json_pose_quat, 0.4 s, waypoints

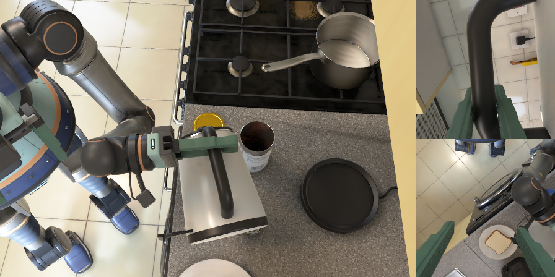R 343 64 454, 0 0 -100, 0 100 0, 80. L 440 338 309, 60 80 6, -4 11 -99, 23. Camera 635 120 944, -33 28 -90, 66 75 -1
{"right": {"position": [0.343, 0.064, 0.454], "rotation": [0.000, 0.000, 1.000, 0.001], "gripper": 0.080}, "left": {"position": [0.440, 0.338, 0.309], "rotation": [0.702, -0.638, 0.248, -0.197], "gripper": 0.023}}

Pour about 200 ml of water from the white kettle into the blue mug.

{"right": {"position": [0.342, 0.063, 0.454], "rotation": [0.001, 0.000, 1.000, 0.001]}, "left": {"position": [0.459, 0.328, 0.302], "rotation": [0.702, -0.634, 0.281, -0.165], "gripper": 0.001}}
